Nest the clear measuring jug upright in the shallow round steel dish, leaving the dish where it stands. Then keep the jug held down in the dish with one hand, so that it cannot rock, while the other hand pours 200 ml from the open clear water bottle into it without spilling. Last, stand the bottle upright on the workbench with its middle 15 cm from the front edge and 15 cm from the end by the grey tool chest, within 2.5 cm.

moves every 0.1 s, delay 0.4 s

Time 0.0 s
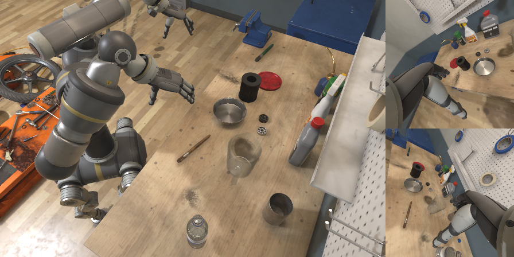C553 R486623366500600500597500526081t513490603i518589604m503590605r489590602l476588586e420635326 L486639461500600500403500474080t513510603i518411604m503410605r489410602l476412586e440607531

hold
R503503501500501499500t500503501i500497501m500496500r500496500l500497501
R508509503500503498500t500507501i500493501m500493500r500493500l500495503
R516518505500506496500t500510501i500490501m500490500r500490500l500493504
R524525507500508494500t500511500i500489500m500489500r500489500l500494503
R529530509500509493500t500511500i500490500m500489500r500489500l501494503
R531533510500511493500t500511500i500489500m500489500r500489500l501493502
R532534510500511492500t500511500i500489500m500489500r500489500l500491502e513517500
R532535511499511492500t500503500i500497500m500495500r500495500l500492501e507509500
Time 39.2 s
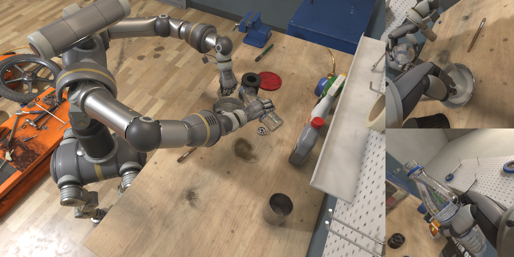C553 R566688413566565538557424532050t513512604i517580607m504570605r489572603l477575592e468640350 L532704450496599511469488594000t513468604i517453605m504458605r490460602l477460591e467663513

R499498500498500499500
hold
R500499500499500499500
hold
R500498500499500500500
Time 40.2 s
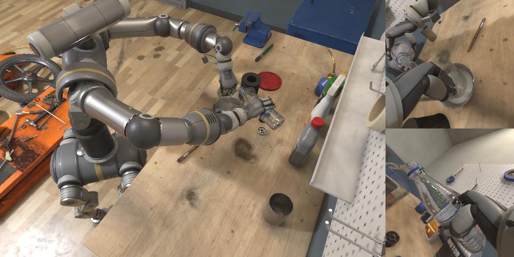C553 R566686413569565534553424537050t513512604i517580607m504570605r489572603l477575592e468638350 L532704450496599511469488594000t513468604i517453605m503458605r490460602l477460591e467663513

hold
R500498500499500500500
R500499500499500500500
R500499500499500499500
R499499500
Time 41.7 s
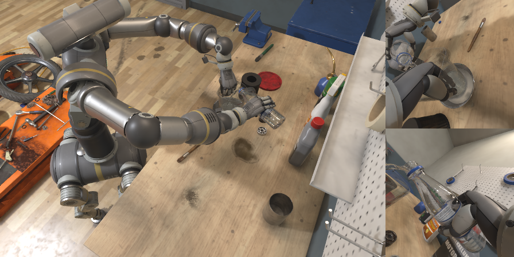C553 R566685413570564532551424539050t513512604i517580607m504570605r489572603l477575592e468638350 L532704450496599511469488594000t514468604i517453605m503459605r489461602l477459591e467663513

hold
hold
hold
hold
R500499500499500500500
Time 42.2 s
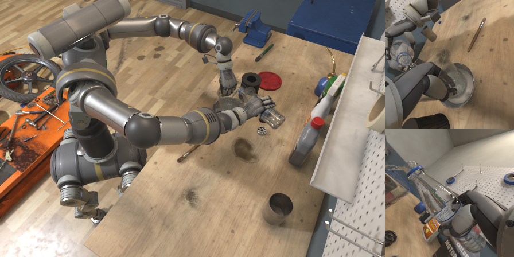C553 R566685413570564532551424539050t513512604i517581607m504570605r489572603l477575592e468638350 L532704450496599511469488594000t514468604i517453605m503459605r489461602l477459591e467663513

R500498500498500499500
R500497500498500498500
R499498500498500498500
hold
R500499500
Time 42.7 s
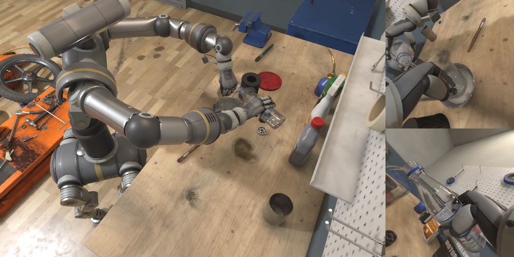C553 R566685413570564531551424540050t513512604i517581607m504570605r489572603l477575592e468637351 L532704450496599511469488594000t514468604i517453605m503459605r489461602l477459591e467663513

hold
hold
hold
hold
hold
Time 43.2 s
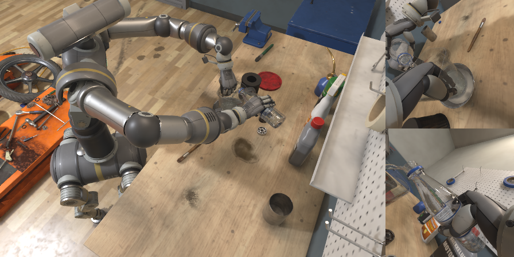C553 R566685413572563530550424541050t513512604i517581607m504570605r489572603l477575592e468637351 L532704450496599511469488594000t514468604i517453605m503459605r489461602l477459591e467663513

hold
hold
R500499500499500500500
hold
R499499501499500499500
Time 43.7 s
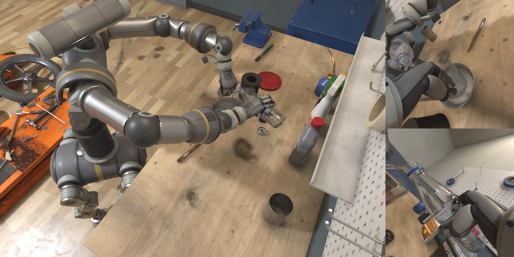C553 R566685413572563530550424541050t513512604i517581607m504570605r489572603l477575592e468637351 L532704450496599511469488594000t514468604i517453605m503459605r489461602l477459591e467663513

R499499500
R500499500
hold
hold
hold
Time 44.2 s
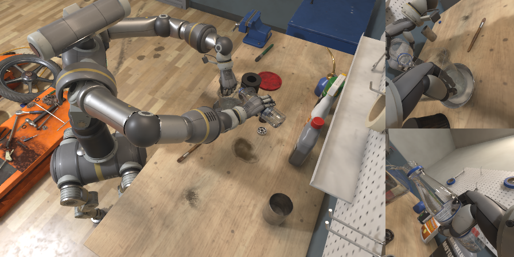C553 R566684413572563529549424542050t513512604i517581607m504570605r489572603l477575592e468636351 L532704450496599511469488594000t514468604i517453605m503459605r489461602l477459591e467663513

hold
hold
R500500500501500501500
R500501500502500502500
R500503499504500504500
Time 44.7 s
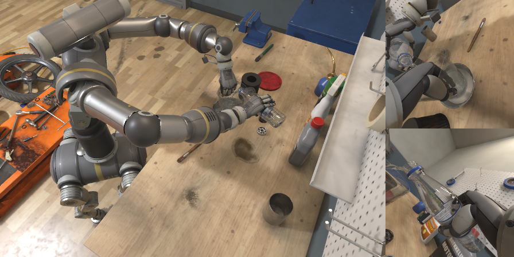C553 R566684413572563529549424542050t513512604i517581607m504570605r489572603l477575592e468636351 L532704450496599511469488594000t514468604i517453605m503459605r489461602l477459591e467663513

R500505499507500505500
R500507500510500507500
R500509501512500509500 Lt501486495i500506498m501504498
R499509501513500510500 Lt501484494i500507497
R497508502513500510500 Li500508497
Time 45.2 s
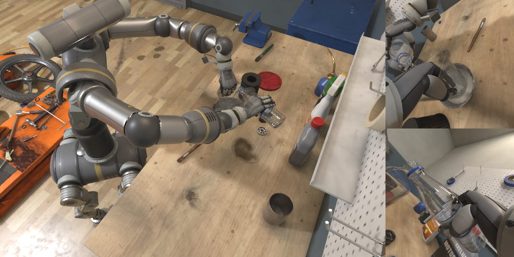C553 R566685413570564532552424539050t513512604i517581607m504570605r489572603l477575592e468638350 L532704450496599511469488594000t514468604i517453605m503459605r489461602l477459591e467663513

R498506502510500508500 Lm501505498
R499504502506500505500
R499501501503500502500
hold
hold
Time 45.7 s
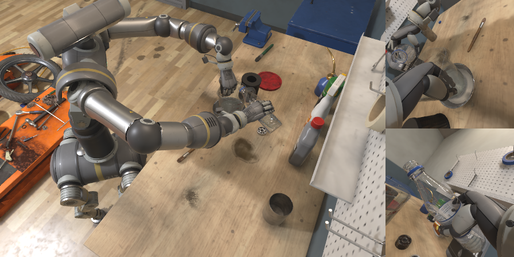C553 R565690414558566547565427521050t513512604i517581607m504570605r489572603l477575592e468643349 L532704450496599511469488594000t514468604i517453605m503459605r489461602l477459591e467663513

hold
hold
hold
hold
hold
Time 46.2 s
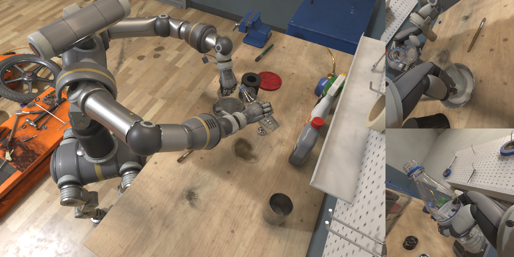C553 R565691415556566550568429518050t513512604i517581607m504570605r489572603l477575592e468644348 L532704450496599511469488594000t514468604i517453605m504459605r489461602l477459591e467663513

hold
hold
hold
hold
hold
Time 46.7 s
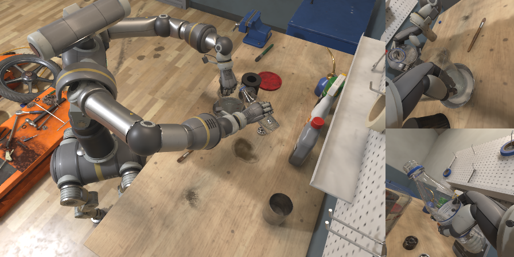C553 R565691415556566550567428518050t513512604i517581607m504570605r489572603l477575592e468644348 L532704450496599511469488594000t514468604i517453605m504459605r489461602l477459591e467663513

hold
hold
hold
hold
hold
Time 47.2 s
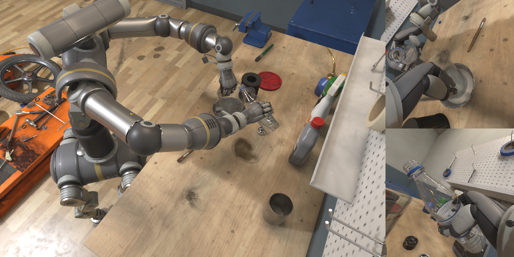C553 R565691415556566550567428518050t513512604i517581607m504570605r489572603l477575592e468644348 L532704450496599511469488594000t514468604i517453605m504459605r489461602l477459591e467663513

hold
hold
hold
hold
hold
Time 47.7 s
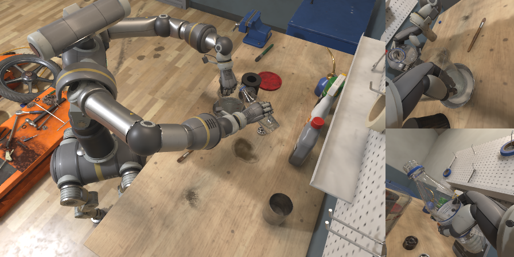C553 R565691415556566550567428518050t513512604i517581607m504570605r489572603l477575592e468644348 L532704450496599511469488594000t514468604i517453605m504459605r489461602l477459591e467663513

hold
hold
Lt501483493m500506496r501502499
hold
hold
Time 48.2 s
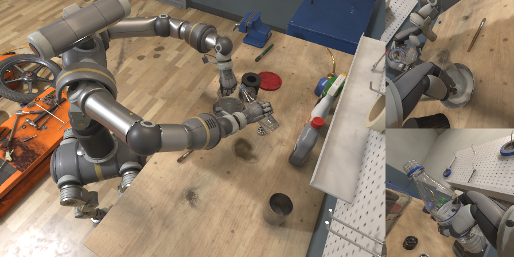C553 R565691415556566550567428518050t513512604i517581607m504570605r489572603l477575592e468644348 L532704450496599511469488594000t514468604i517453605m504459605r489461602l477459591e467663513

hold
hold
hold
hold
hold
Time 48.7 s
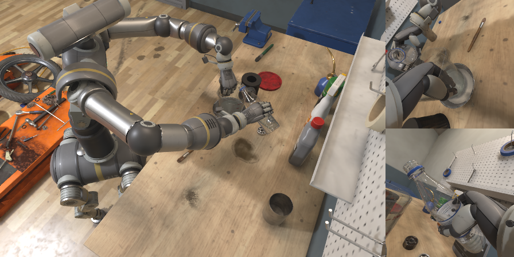C553 R565691415556566550567428518050t513512604i517581607m504570605r489572603l477575592e468644348 L532704450496599511469488594000t514468604i517453605m504459605r490461602l477459591e467663513

hold
hold
hold
hold
hold
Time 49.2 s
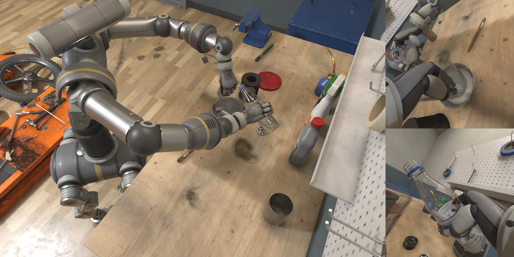C553 R565691415556566550567428518050t513512604i517581607m504570605r489572603l477575592e468644348 L532704450496599511469488594000t514468604i517453605m504459605r490461602l477459591e467663513

hold
hold
hold
hold
hold
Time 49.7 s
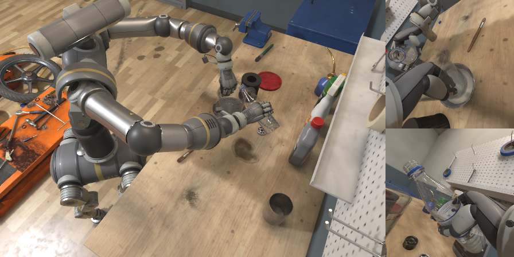C553 R565691415556566550567428518050t513512604i517581607m504570605r489572603l477575592e468644348 L532704450496599511469488594000t514468604i517453605m504459605r490461602l477459591e467663513

hold
hold
hold
Lt502483493m500505497r500501500
hold
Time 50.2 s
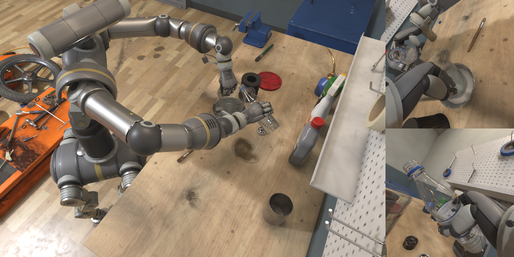C553 R565691415556566550567428518050t513512604i517581607m504570605r489572603l477575592e468644348 L532704450496599511469488594000t514468604i517453605m504459605r490461602l477459591e467663513

hold
hold
hold
hold
hold
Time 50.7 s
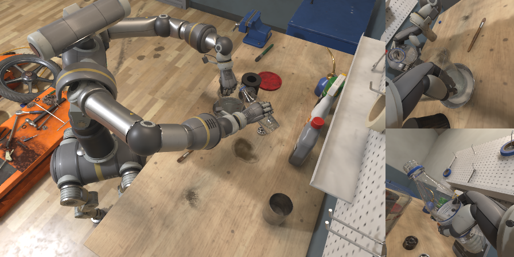C553 R565691415556566550567428518050t513512604i517581607m504570605r489572603l477575592e468644348 L532704450496599511469488594000t514468604i517453605m504459605r489461602l477459591e467663513

Li500507497m500505498r501502499
hold
hold
hold
hold
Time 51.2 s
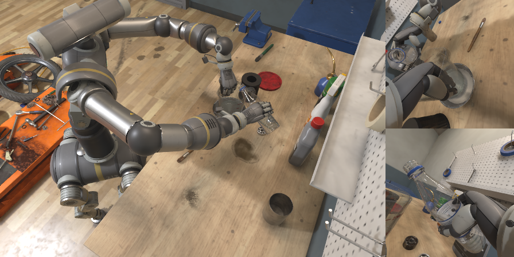C553 R565691415556566550567428518050t513512604i517581607m504570605r489572603l477575592e468644348 L532704450496599511469488594000t514468604i518453605m504459605r489461602l477459591e467663513

hold
hold
hold
hold
hold
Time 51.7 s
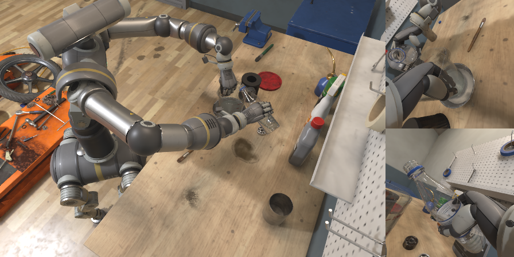C553 R565691415556566550567428518050t513512604i517581607m504570605r489572603l477575592e468644348 L532704450496599511469488594000t515468604i518453605m504459605r490461602l477459591e467663513

hold
hold
hold
hold
hold
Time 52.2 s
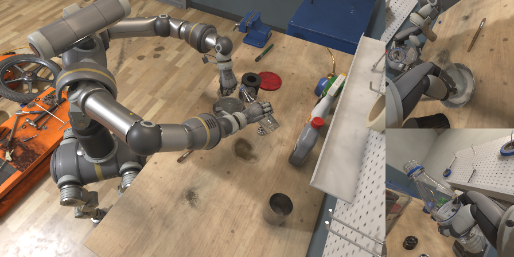C553 R565691415556566550567428518050t513512604i517581607m504570605r489572603l477575592e468644348 L532704450496599511469488594000t515468604i518453605m504459605r490461602l477459591e467663513

hold
hold
hold
hold
hold
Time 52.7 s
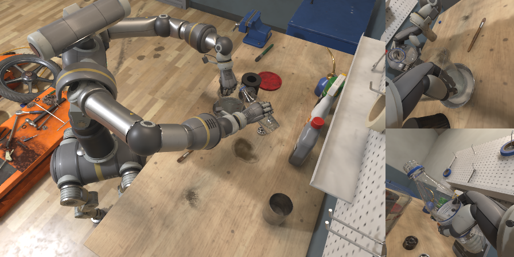C553 R565691415556566550567428518050t513512604i517581607m504570605r489572603l477575592e468644348 L532704450496599511469488594000t515468604i518453605m504459605r490461602l477459591e467663513

hold
hold
hold
hold
hold
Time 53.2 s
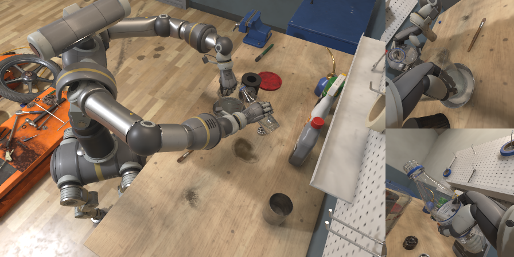C553 R565691415556566550567428518050t513512604i517581607m504570605r489572603l477575592e468644348 L532704450496599511469488594000t515468604i518453605m504459605r490461602l477459591e467663513

hold
hold
hold
R499500501502500502500 L500500500t501489496i499505499m500503498r500501499
R498501502505500504500 L499499500t500497500i500501500m500501500r500501500
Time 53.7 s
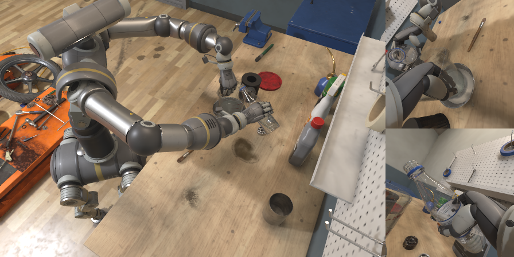C553 R565691415556566550567428518050t513512604i517581607m504570605r489572603l477575592e468644348 L532704450496599511469488594000t515468604i518453605m504459605r490461602l477459591e467663513

R498502503509500507500 L499498500t500501500i500499500m500499500r500499500
R497502504512500509500 L500496500l500499500
R499500501513500510500 L500489500t500501499i500499499m500499499r500499500l500498500
R501498498514500511500 L500481500m500499500r500498500
R500496493514500511500 L500473500t500503500i500496500m500496500r500496500l499496500
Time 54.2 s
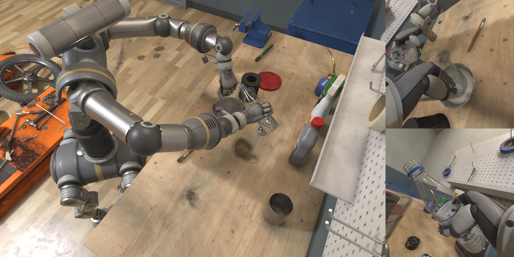C553 R564691415553565554571431515050t513512604i517581607m504570605r489572603l477575592e468645348 L532703450496599511469488594001t515469605i518452605m504458606r490461602l477459591e467663514

R495496487514501510500 L500469500t499507500i500492501m500490500r500490500l499490500
R483497476513503508500e477508479 L499467502t498512500i500489501m500487500r500483500l499486501e499480499
R470499467511504506500 L497467507t497512499m500488500r500486500l499488501e498479503
R463500464509504504500t501519497i500493501m500497500r500498500 L494470517t498506500i500496500m500492500l500491500
R461502464507504504500 L491474526t499500500r500496500l501494500
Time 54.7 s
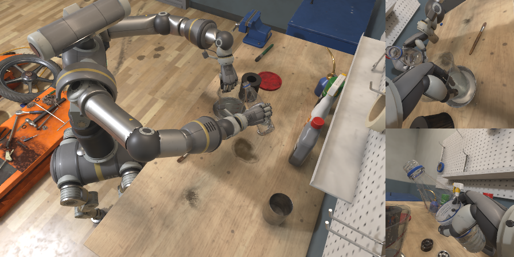C553 R563691415541559570583445498050t513512604i517581607m504570605r489573603l477575592e465650344 L532694450496599511469488594007t515472604i518449604m504455605r490457602l477456591e467657513

R461502465506504503500 L490479533i500501500
R460501465507504503500 L490482533t500497500
R460501465507504503500 L492486526
R460501464506505503500i500495500r500500499 L494490517
R461501464506505503500 L497496509
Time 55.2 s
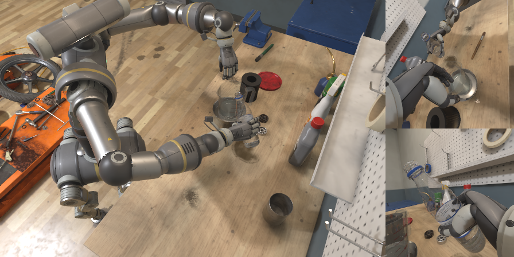C553 R546690397541549577588455482050t513512604i517580607m504569605r489572603l477575592e441661328 L529678459496599511469488594029t512482604i518440605m504441605r490442602l477440592e464649522

R461501464507504503500e443533503
R461501465507504503500e445533509 L500500500
R461501465507505503500e448529514 Le500499500
R461501464507505503500e452527518
R462501464507504503500e455524520
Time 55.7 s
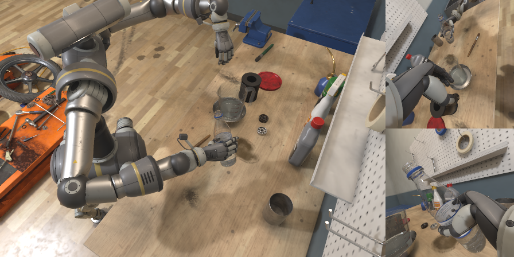C553 R525691377545542579588464469050t513512604i517580607m504569605r489572602l477575592e408679324 L526673469496599511469488594026t512480604i518441605m504441605r490441602l477439592e462648529

R462501464507504503500
R460501464507505503500
R461502464506505504500
R462502465506504504500e471506519
R461501464507504503500e474504518
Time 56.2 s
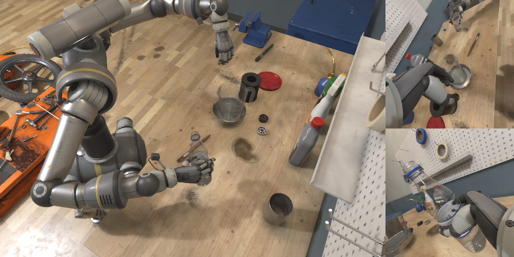C553 R504691357550534580586474457050t513512604i517580607m504569605r489572602l477575592e382693333 L526672469496599511469488594026t512480604i518441605m504441605r490441602l477439592e461648528

R461501464507505503500e476502517
R461501464507505503500e479500515
R461502465507504503500e483499513 L500501500
R464504467506504503500t503519497r500499501l499500500e487498510
R468507470506504502500e489499509
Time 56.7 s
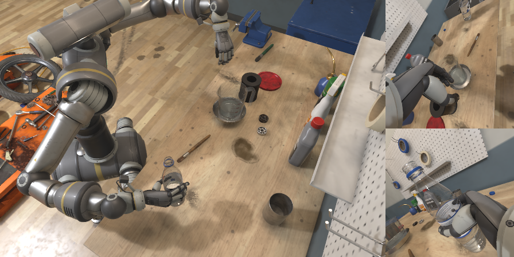C553 R482692337555527579583486446050t512512604i517580607m504569605r489572602l477575592e366697344 L526673469496599511469488594026t512480604i518441605m504441605r490441602l477439592e462648529

R479517481504503501500
R490526492
R499524498500500501500
R501518500
R500513500
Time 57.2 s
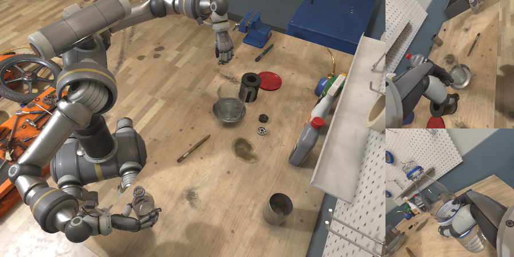C553 R463695319561520577579496439050t513512604i517580607m504569605r489572603l477574592e359697350 L526672469496599511469488594026t512480604i518441605m504441605r490441602l477439592e462648529

R499509500
R500505500
hold
hold
hold
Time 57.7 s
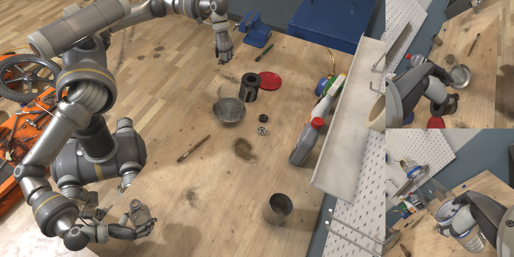C553 R462706318561520577579497439050t513512604i517580607m504569605r489572603l477574592e360702352 L526672469496599511469488594026t512480604i518441605m504441605r490441602l477439592e462648529

hold
hold
hold
hold
Rt500519497i500494501m500498499l501501500
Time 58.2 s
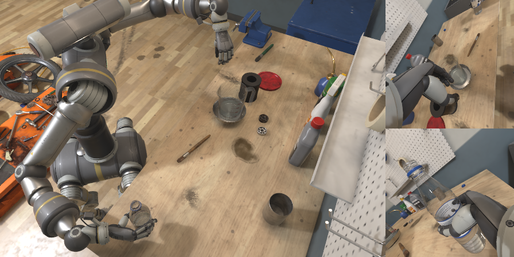C553 R462706318561521577579497438050t514512604i517580607m504569605r489572603l477574592e360702352 L526673469496599511469488594026t512480604i518441605m504441605r490441602l477439592e462648529

hold
hold
Rt500518497i500495500l499500500
Rt500509499i500497500m500499500l499500500
R500499500t501500500i499500500m500500501l500499500
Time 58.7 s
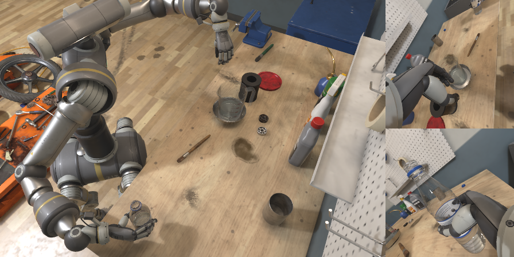C553 R462706318561521577579497438050t514512604i517580607m504569605r489572603l477575592e360702352 L526673469496599511469488594026t512480604i518441605m504441605r490441602l477439592e462648529

R500498500t500499500i500501500m500501500r500501500l500501500
R501497500
R500496500t501501500i500501500m500502500r500502500l500502499
R500496500t501500500m500502500r500503500l500502499
R500497500t501496500i500501500m500506500r500506500l500504499
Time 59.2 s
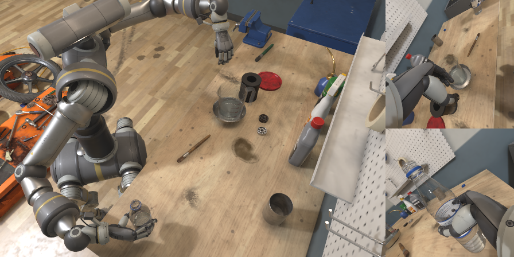C553 R462706318561521577579498438053t513510604i517581607m504570605r489572603l477574592e360702352 L526673469496599511469488594026t512480604i518441605m504441605r490441602l477439592e462648529

R500497499t501488500i501503499m500511500r500509500l500507497
R496496495t500482499i501506498m500514500r500511500l500511495
R491494490t500483498i501506498m500514500r500511499l499509495
R487491485t499491499r500508499
R485489482m500504500
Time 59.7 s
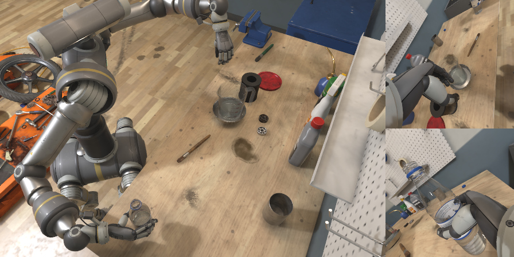C553 R462705318561521577579497438060t513506604i517583606m504574605r489577603l477577591e360702351 L526673469496599511469488594026t512480604i518441605m504441605r490441602l477439592e462648529

R485485481t500501500
R486481481e503495494
R486476482e503493493
R486474483e502490492
R490479487
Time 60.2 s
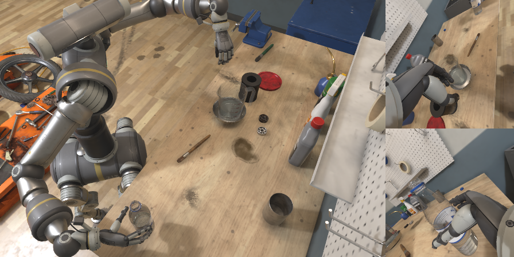C553 R456700311561521577579497438081t513488603i518587605m504590605r489590602l477585587e360698349 L526673469496599511469488594026t512480604i518441605m504441605r490441602l477439592e462648529

R493486492e502496496
R496493496e502501499
hold
hold
hold
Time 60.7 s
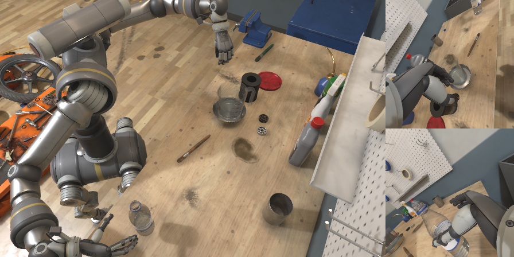C553 R450688302561521577579498438081t513490603i518588605m504589605r489590602l477585587e361694346 L526672469496599511469488594026t512480604i518441605m504441605r490441602l477439592e462648529

hold
hold
hold
hold
hold
